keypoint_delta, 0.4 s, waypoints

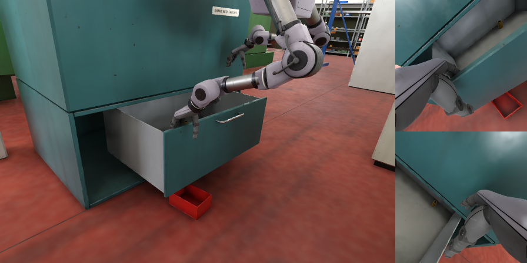R 249 228 1507, 0 100 0, -82 0 58, 96, tips 15 -12 123, 26 105 124, 5 106 125, -16 106 122, -40 102 103. L -21 415 898, 2 100 -2, 72 -3 -69, 70, tips 15 -7 125, 25 -92 125, 5 -92 126, -15 -91 122, -37 -92 108. Base. Camera 858, 2 41 91, 100 -5 0

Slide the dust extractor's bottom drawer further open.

R500500501500499499500500499 L552502451490500512514501486t500500500i499511500m500510499r501509500l501507502 B500500500
